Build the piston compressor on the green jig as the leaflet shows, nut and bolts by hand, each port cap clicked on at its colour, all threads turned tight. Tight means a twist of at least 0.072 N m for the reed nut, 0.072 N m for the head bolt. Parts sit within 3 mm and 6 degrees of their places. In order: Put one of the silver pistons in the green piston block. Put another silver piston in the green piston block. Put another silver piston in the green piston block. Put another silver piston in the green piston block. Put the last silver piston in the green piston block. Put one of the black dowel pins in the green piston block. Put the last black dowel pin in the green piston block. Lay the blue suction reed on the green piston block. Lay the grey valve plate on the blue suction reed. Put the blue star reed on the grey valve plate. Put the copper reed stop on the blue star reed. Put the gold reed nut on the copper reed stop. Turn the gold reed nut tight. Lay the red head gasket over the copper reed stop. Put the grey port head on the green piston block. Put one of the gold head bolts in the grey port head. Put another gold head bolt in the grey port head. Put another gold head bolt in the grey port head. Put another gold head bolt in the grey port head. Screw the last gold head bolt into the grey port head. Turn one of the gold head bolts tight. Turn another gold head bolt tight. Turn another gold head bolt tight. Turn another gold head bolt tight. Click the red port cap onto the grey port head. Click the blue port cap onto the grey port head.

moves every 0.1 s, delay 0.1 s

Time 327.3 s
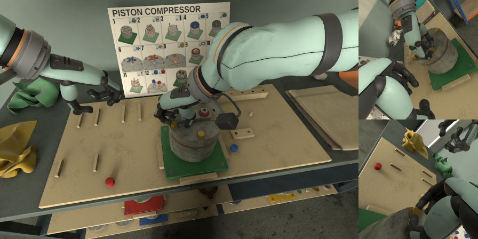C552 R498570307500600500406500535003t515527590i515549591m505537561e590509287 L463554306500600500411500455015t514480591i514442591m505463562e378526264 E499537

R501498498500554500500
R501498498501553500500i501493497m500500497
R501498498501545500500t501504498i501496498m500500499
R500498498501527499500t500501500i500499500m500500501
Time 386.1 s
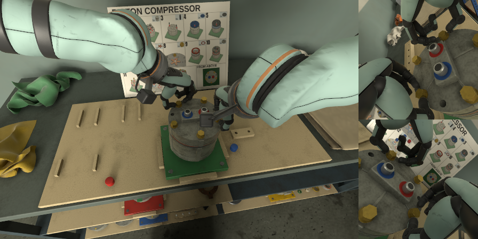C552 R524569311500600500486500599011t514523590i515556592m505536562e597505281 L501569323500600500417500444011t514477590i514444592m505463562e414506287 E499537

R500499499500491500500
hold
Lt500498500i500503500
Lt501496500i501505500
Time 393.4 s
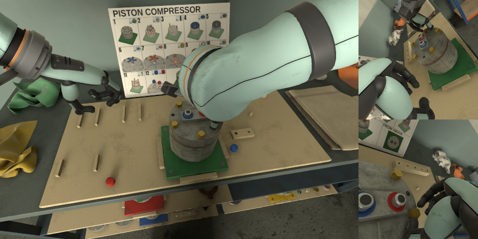C551 R524570311500600500563500578011t513522590i515556591m505536561e575491283 L463554306500600500411500455011t515477591i514444592m505463562e380510258 E499537

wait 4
R502499498
hold
hold
hold
R500498500500477500500
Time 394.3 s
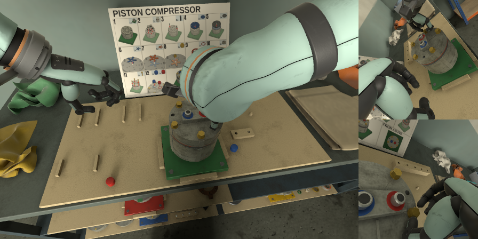C551 R525570311500600500563500578011t514523590i515556591m505536562e575491283 L463554306500600500411500455011t515477591i514444592m505463562e380510258 E499537

R500499500500454500500
R502499500500446501500 L503498499
R502499500500445501500
R501499501501445500500
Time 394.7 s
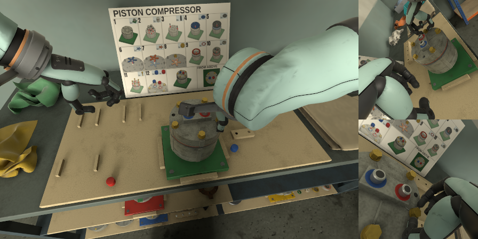C551 R524570311500600499513501599011t514523590i515556591m505536562e592502283 L463554306500600500411500455011t515477591i514444592m505463562e381510258 E499537

R500498501501449501500
R500498500501468501500
R500498500
hold
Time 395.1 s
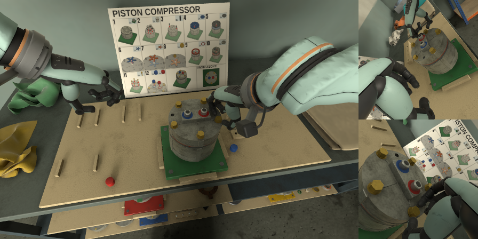C551 R524570311501600500447500585011t514523590i515556591m505536562e608514277 L463554306500600500411500455011t515477591i514444592m505463562e380510258 E499537

R500498499500500501500t500503500i500498500
Rt500505500i500496500
Ri500496500
R500499499i500496500
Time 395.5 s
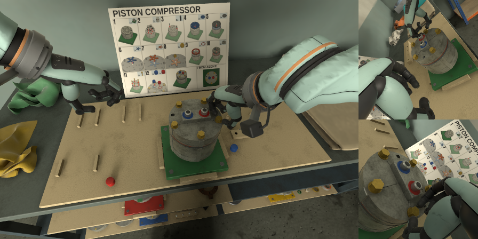C551 R524570312500600500446500584008t514525591i515554591m505536562e610514276 L463554306500600500411500455011t515477591i514444592m505463562e380510258 E499537

Ri500496500
Rt500497500i501496500 L500499499
Ri500499500
Rt501505497i501494497m500500499
Rt501514494i502488493m500500497
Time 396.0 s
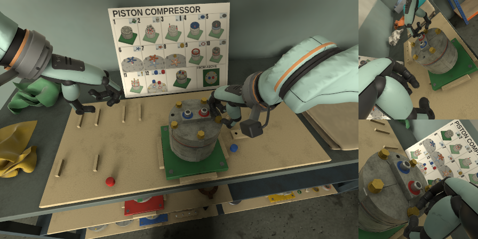C551 R524570312500600500446500584006t514525590i515550592m505536562e609514276 L463554306500600500411500455011t515477591i514444592m505463562e380510258 E499537

Rt502518490i503484489
R500498498500502500500t502516491m500500497
R500499498500512500500t502517491i503483489m500500497
R500499497500522500500
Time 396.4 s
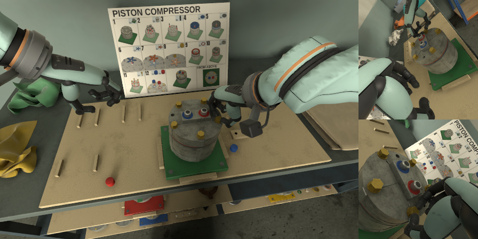C551 R524570312500600500447500585002t515528590i516549591m505536559e609514276 L463554306500600500411500455011t515477591i514444592m505463562e380510258 E499537

R501499498500526500500t503517490m500500497
R501499498500526500500i504482488
R501500498500526499500
R500500498500525499500m500500498
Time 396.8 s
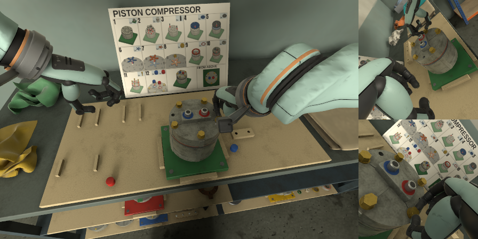C551 R525570311500600500485500599002t512528590i515549592m506536555e600508281 L463554306500600500411500455011t515477591i514444592m505463562e380510258 E499537

R499499498500524500500
R497498498500521500500
R497498498500513499500t506518490i504483489m500501499
Rt505514493i503487492
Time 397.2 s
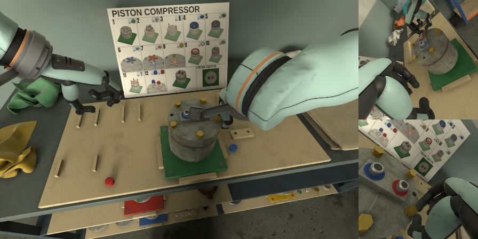C551 R525570311499600500516500599000t511530589i516546591m506536554e592503283 L463554306500600500411499455011t515477591i514444592m505463562e380510258 E499537

Rt502505498i501495498
Rt501499500i500500499m500499501
Rt501498500i500501500
Rt501497500i500502500
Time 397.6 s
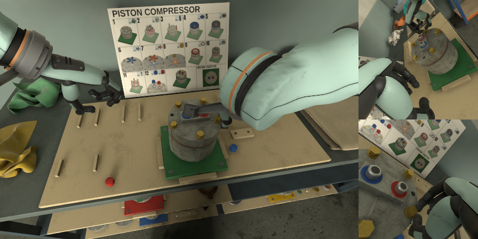C551 R525570311500600500520500598000t510530590i515547592m506537553e591501283 L463554306500600500411500455011t515477591i514444592m505463562e380510258 E499537

Rt501496500i500502500
Rt501494500i499507499m500500501
Rt503493501i499508499m500500504
Ri499506500m500500505
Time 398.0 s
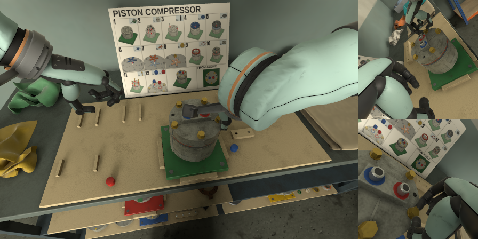C551 R525570311500600500520500598005t511526590i515551592m506536554e591501283 L463554306500600500411500455011t515477591i514444592m505463562e381510258 E499537

Rt502500500m500500505
Ri500500501m500501504
Rt501502500i500499500m500501503
hold
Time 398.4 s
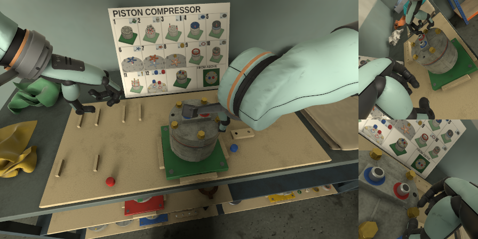C551 R525570311500600500520500598011t514523590i514556592m506536561e591501283 L463554306500600500411500455011t515477591i514444592m505463562e380510258 E499537

hold
R500499500500479500500m500500501
R499499500500457500500
R501499500500450501500
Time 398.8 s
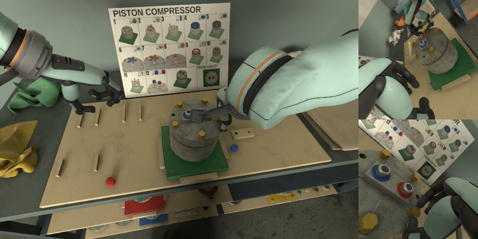C551 R524570311501600499497501600010t514523591i514556591m506537562e595504283 L463554306500600500411500455011t515477591i514444592m505463562e381510258 E499537

R502498500501453501500
R501498500501471501500
hold
hold
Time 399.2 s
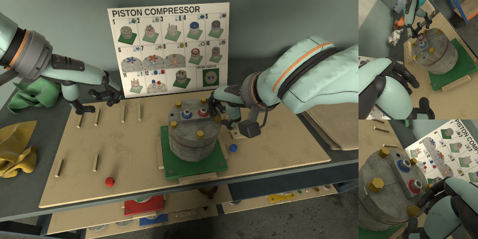C551 R524570312501600500446500584010t514523591i514556591m506537562e609515277 L463554306500600500411500455011t515477591i514444592m505463562e380510258 E499537

Rt500502500i500497500
Rt500504500i500495500
Rt500504500
Rt500503500i500495500
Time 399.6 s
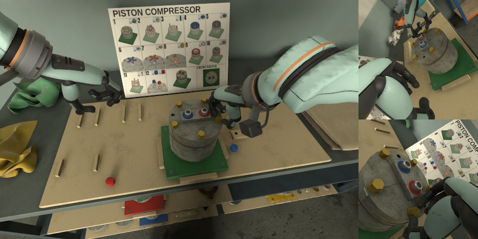C551 R524570312500600500446500584006t514526591i515552592m506537562e609516277 L463554306500600500411500455011t515477591i514444592m505463562e380510258 E499537

Rt500502500i500495500
Rt500497500i500499500
Rt500504497i501494496m500500499
Rt502512493i503488492m500500497
R500498499500502500500t502517490i503484489
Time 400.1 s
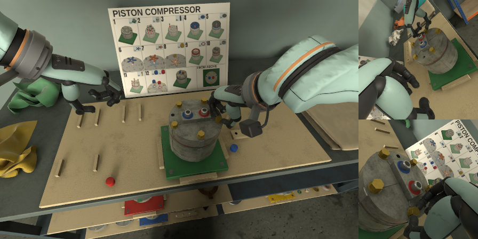C551 R524570312500600500446500584004t514526590i515550592m506537562e610516277 L463554306500600500411500455011t515477591i514444592m505463562e380510258 E499537

R501498498500511500500m500500497
R501498498500522500500t503517491i504483489m500500497
R500498498500526500500
R501499498501526500500m500500497
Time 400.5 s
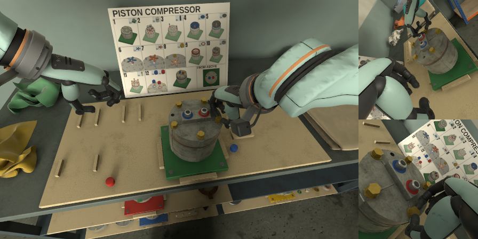C551 R524570311500600500461500592003t514528590i516549591m506537558e607514278 L463554306500600500411500455011t515477591i514444592m505463562e380510258 E499537

R501499498501526500500t505517490
R500499498500525500500e475481508
R498499498500524499500t505519489i504482488m500500498
R497498498500521499500
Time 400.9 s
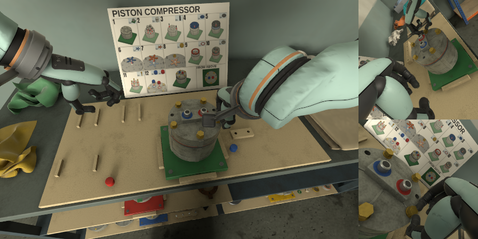C551 R525570311499600500499500600000t513529590i516547591m506537555e597506282 L463554306500600500411499455011t515477591i514444592m505463562e380510258 E499537

R497498498500513499500
Rt505514492i503488492
Rt503504498i501496498
Rt501499500i500501500m500500501
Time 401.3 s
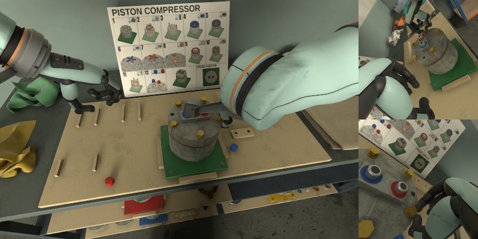C552 R525569311500600500520500598000t511530590i516546591m506537554e591501283 L463554306500600500411500455011t515477591i514444592m505463562e380510257 E499537

Rt501498500
Rt501497500i500502500
Rt501497500i500502499
Rt501494500i499507499m500500501
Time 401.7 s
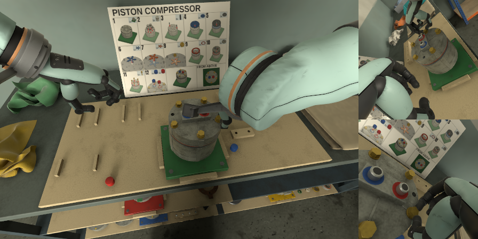C552 R525569311500600500520500598002t510528590i515548592m506537555e591501283 L463554306500600500411500455011t515477591i514444592m505463562e380510257 E499537

Rt503493500i499508499m500500504
Ri499506500m500500505
Rt502499501m500500505
Rt501502500i500500501m500500504
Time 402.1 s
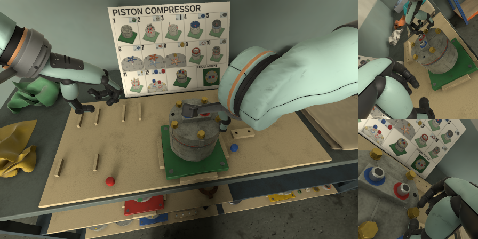C552 R525569311501600500520500598013t513521590i515556591m506537558e591501283 L463554306500600500411500455011t515477591i514444592m505463562e380510257 E499537

Rt501502500
hold
hold
R500490500500497501500 L512501498500497500500
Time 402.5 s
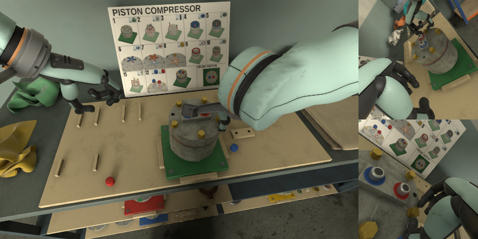C552 R525569311501600500520500598011t514523590i515556592m506537562e591501283 L463554306500600500411500455011t515477591i514444592m505463562e380510258 E499537

R499483501500492501500 L524503496501493500500e513489514
R499486502500483500500 L534505495501490500500e521486521
R499491503500475500500 L541507495500487500500
R498493505500472500500 L545508495500486500500
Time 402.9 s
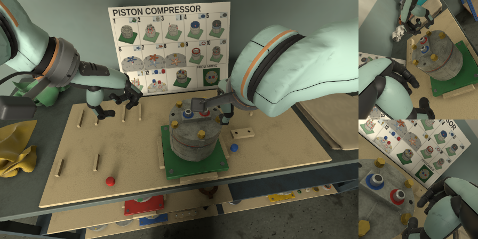C552 R524564312500600500495500600011t514523590i515556592m506537562e598504281 L477557304500600499418499442011t515477591i514444592m505463562e389504267 E499537

R498493505500471500500 L546508494501486500500
R497494504500471501500 L545509493501486499500
R496495504500471501500 L544508493501486499500
R496495505500471501500 L543508494501487500500
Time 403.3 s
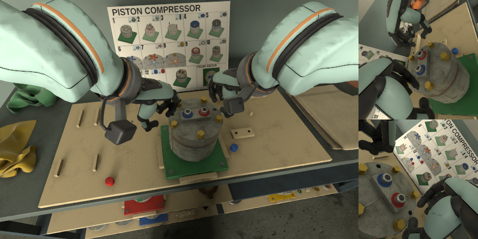C552 R522562314501600500457501591011t514523590i515556592m506537562e604510278 L494560302500600500431499428011t515477591i514444592m505463562e404497276 E499537

R496496506500471501500 L540507495501488499500
R496497506500471501500 L532505496500490499500
R495498506500471500500 L523504496500493499500
R494499506501471500500 L511502497501496499500
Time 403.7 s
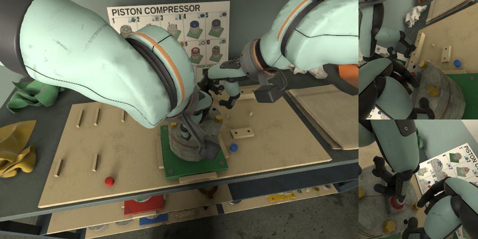C552 R520561317500600499422500563011t514523590i515556592m506537562e608517278 L510564300499600499444499417011t515477591i514444592m505463562e426492282 E499537

R494499505501471501500
R494500505500471500500 L499498499
R495501506500471500500
R495501506500471500500
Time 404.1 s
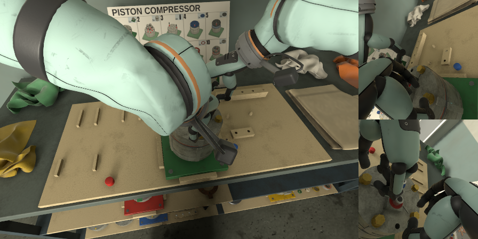C552 R519561320500600500403500523011t514523590i515556592m506537562e606523282 L512564300500600500446500416011t515477591i514444592m505463562e430491283 E499537

R495502505500471500500
R495502505501472500500
R496503505501472500500
R496503504500473500500
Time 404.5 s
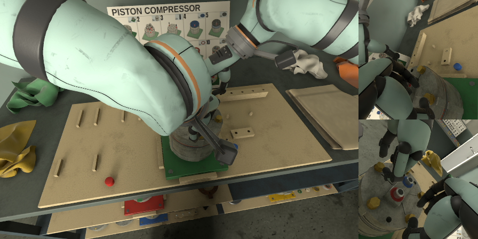C552 R517563323499600500402499479011t514523590i515556592m506537562e599530289 L512564300500600500445500416011t515477591i514444592m505463562e430491283 E499537

R496502504500476500500
R497501502501485499500
hold
hold
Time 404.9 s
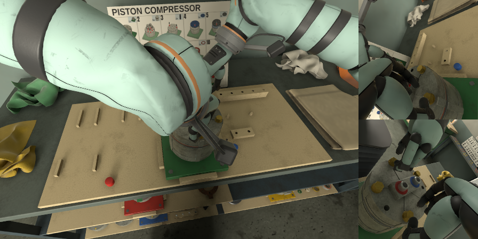C552 R516564325500600500413500452011t514523590i515556592m506537562e591533294 L512564300500600500445500416011t515477591i514444592m505463562e430491282 E499537

R500498499
hold
hold
L499499499
R499498499 L498499499
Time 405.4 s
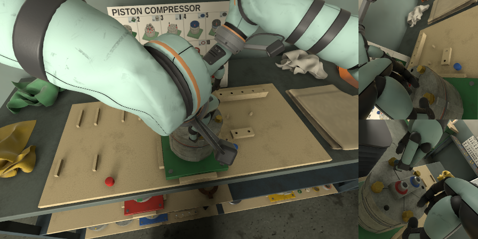C552 R516564325500600500412500452011t514523590i515556592m506537562e591533294 L512564300500600500445500416011t515477591i514444592m505463562e430491283 E499537

hold
R499499499
hold
hold
R499503498e499500500 L500503499
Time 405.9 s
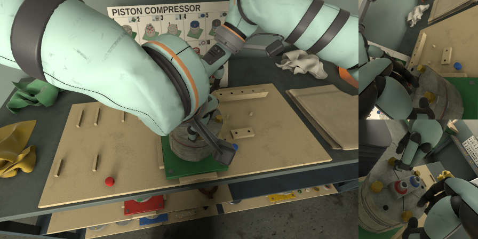C552 R515564325500600500412500452011t514523590i515556592m506537562e590533294 L512564300500600500445500416011t515477591i514444592m505463562e430491283 E499537

R499507498 L499507499
R499508498 L499508499
R499507499 L500507499
R499504499 L500504499
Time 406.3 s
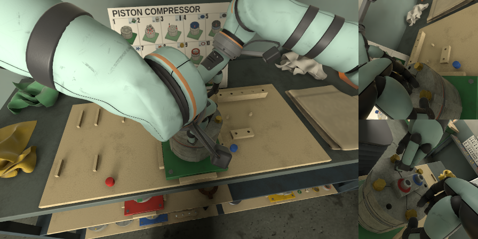C551 R515568325500600500412500452011t514523590i515556592m506537562e591534295 L512568301500600500445500416011t515477591i514444592m505463562e431493284 E499537

hold
hold
Rt500502500i500497500 Lt500498500i501503500
Rt500504500i500495500 Lt500495500i501505500
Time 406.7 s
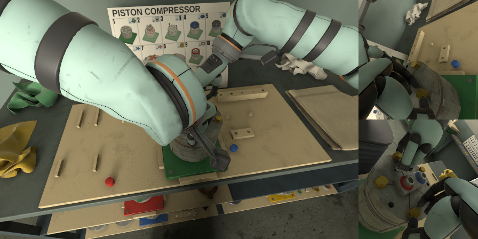C551 R515569325500600500412500452010t514523590i515555592m506537562e591535295 L512569300500600500445500416011t515477591i514444592m505463562e431494285 E499537

Li501505500
Rt500503500i500495500 Lt499501500i500505500
Rt500498500i501495500 Li500505500
Ri501495500 Lt500502499i501505500
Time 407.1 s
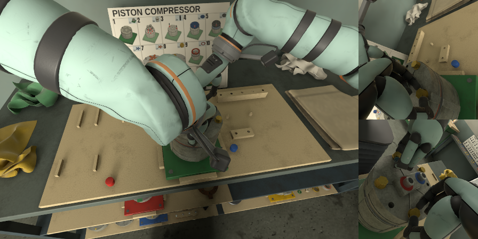C551 R515569325500600500412500452005t514525591i515550592m506537562e591535295 L512569300500600500445500416007t514476591i515450592m505463562e431494285 E499537

Ri501495500 Li501505500
Rt500502499i500498498
Rt501506498i501496497m500500498 Lt500497499i500503498
Rt501508497i501494495m500500497 Lt500494498i500505496m500500497
Rt501506498 L499499498t500492498i501507495
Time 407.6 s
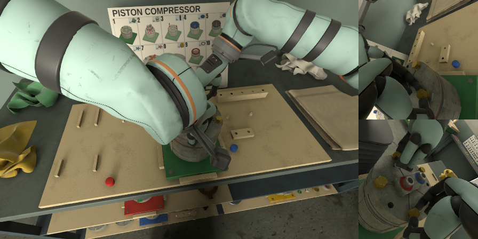C552 R515569325500600500412500452005t514525590i515548592m506537562e591535295 L512569301500600500446500416007t515477590i516453593m505463562e431494285 E499537

Rt501506498i501492496m500500497
Rt500504499i501494497 Lt501494498i502509495m500500497
Rt500503499i501495498m500500497
Rt501502499i501496498 Li502508495m500500497
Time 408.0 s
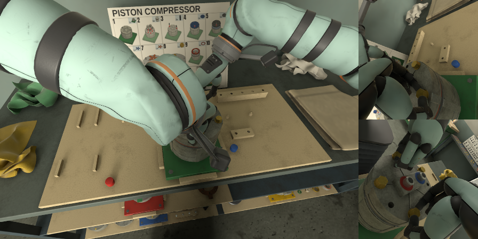C552 R515569325500600500412500452004t514526590i515548592m506537558e591535294 L512569300500600500445500416005t514475590i516452592m505463558e431493285 E499537

Rm500500498
Lm500500498
R500498499500503500500t500502499 L500499498500504501500
R500498499500523500500 L501499498499524501500m500500498
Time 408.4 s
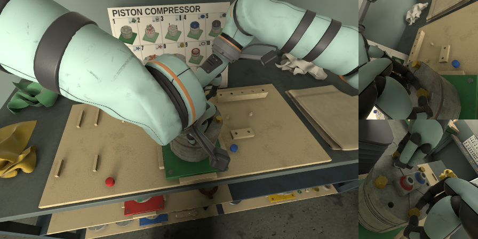C552 R515569325500600500412500452004t515526590i516548592m506537556e591535294 L512569300500600500445500416005t514474590i517452593m505463556e431494285 E499537

R501499500500544500500 L501499498499544500500
R501499499500552500500t500503499 L501499498500551499500
R502498499501552500500t500504498i500495498 L501499499500552499500m500499498e477555519
R501498498501551500500t501505498i501495498m500501498 L500499499500552500500
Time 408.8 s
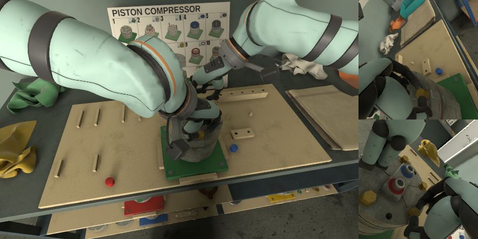C552 R515569325501600500400501505004t514526590i516548591m506537555e600531288 L512569300499600500410499457004t514474590i517452593m505463554e421504288 E499537

R501498498500548501500t501504498i501495498 L500499499500548499500t501495498i500508496
R500498498500533502500t500501499i500498499m499500500 L500499499500533499500t500498499i500503498m500500501
Rt500499500i500500499m500499501 L499499499t499501500i501500500m500501501
R499499498500484499500t500498500i500502500 L498499499500483500500t499502500i501499500m500501501e496484494
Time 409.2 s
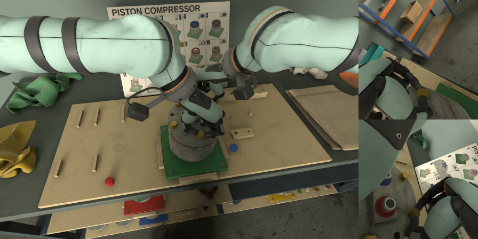C552 R516569325500600500424500565004t514526590i515548592m506538554e603521284 L513568300500600501403500522005t515474590i516451593m505462553e419523295 E499537

R498499498500459499500t500497500i500502500 L498499500500458501500t499502500i500498500
R498498498500449500500t500497500i500503500 L498499499500449500500t500503500i500497500
R499499499500447501500t501502500i500498500m499500508 L498499499500448500500t501499500i499500499m500501507
R498499499500448501500t501505500i500495500 L498498499500448500500t501495500i499502499m500500509
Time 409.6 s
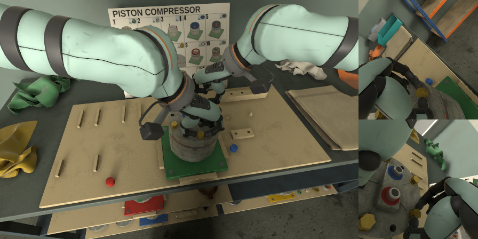C551 R516569325501600500403501523008t514523590i515550592m506537555e602528287 L512569301499600500403499474008t514477590i517449593m505463554e419510291 E499537

R498499499500451500500 L499497499501450499500i499501499
R499499498500466500500t500500499i500499499 L499497499502465499500t500495500
R499499498500485500500t501502498i501497497m500500499 L499498499502485500500t501498499i500502499
R500499499500513499500t500505498i501494496m500500497e507495496 L501498499501513501500t501496497i501505498m500500498
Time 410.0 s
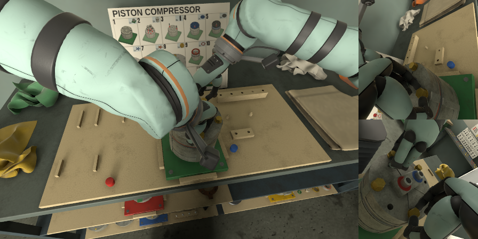C551 R515569325499600500411499454005t514525590i515548592m505536562e591535294 L512569300500600500442500418006t514474591i515450592m505463562e430494285 E499537

R501499500500540499500t501507498 L502499500500539501500t501494496i501507496m500500497
R501498500500551499500t501507498i501493497m500500497 L501499499500550500500t501493496i501506497
R501498500500553500500m500500497 L501499500500552499500t501492497i501506498m500500497
R501498499501552500500 L501499500500551499500t500492497
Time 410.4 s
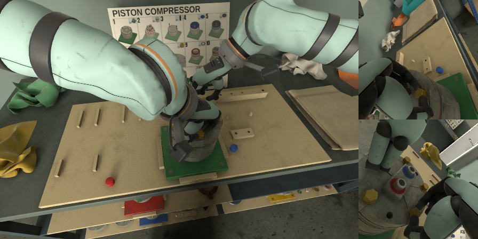C551 R515569326501600499401501511003t515526590i515548591m505536559e602528287 L512569300499600500407499462005t515475590i516452591m505463560e419507290 E499537

R501498498501550500500t500506497i501494497 L501499499500550499500t500493497i501505498m500500498
R501498498500536501500t500503499i500497499 L500499499499537499500t500498499i500502499m500501500
R500498498501517501500t500499500i500500499m500500501 L500499499499518499500t500501500i500500499m500500502
R499499498501490500500i500501500 L500499499500490500500t500503500i500499499
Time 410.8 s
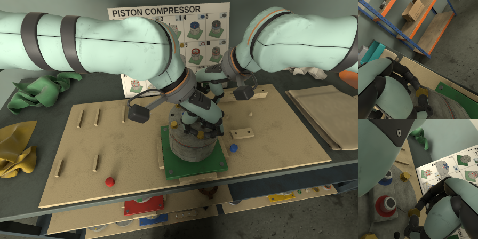C551 R516569326500600500423500564004t514526590i515548592m505536557e603520284 L513569300500600500402500521004t515473590i516452591m505463558e419520295 E499537

R498499498500463500500t501498500i500502500 L499499500500462501500i500498499
R499499499499450500500t501497500i500502500 L498499500500450500500t499503500i499497500
R499498499500448500500t500498501m500500503 L498498499500448500500t499500500i499498501m500500502
R498499498500448501500t499502499i500498499m500500504 L498498498500448500500t499495500m500500503
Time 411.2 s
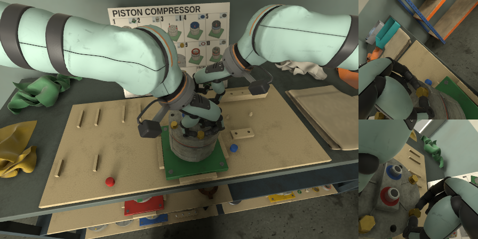C551 R516569325501600500404501526007t515524590i515550592m505536558e602526286 L512569301499600500403499478008t515476590i516450591m505463560e419509290 E499537

R498499498500449501500t500506498i501495498m500500502 L498498498501449500500t500495500
R498499499500462500500t500508497i501493497m500500498 L499497499502462500500t500497500
R499499499500481499500t501507498i501494497 L500497500502481500500t500499499i500502499m500500499
R500499499500508499500i501494497m500500497 L501498499501507500500t501496497i501504498m500500498
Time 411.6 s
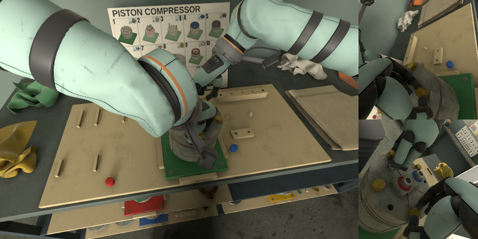C551 R515569325499600500411499454004t515526590i516548591m505536559e591534294 L512569300500600500442500418007t514475591i515448592m505463562e431492284 E499537

R500499500500536499500m500500497e521490488 L501499499500535501500t501493496i501506497m500500497
R501499500500550499500 L501499499500549500500t501494497i501505498m500500497
R501499499500553500500m500500497 L501499500500552499500t501493498i501505499m500500497e470550519
R501499499501552500500 L501499500500552500500m500500497
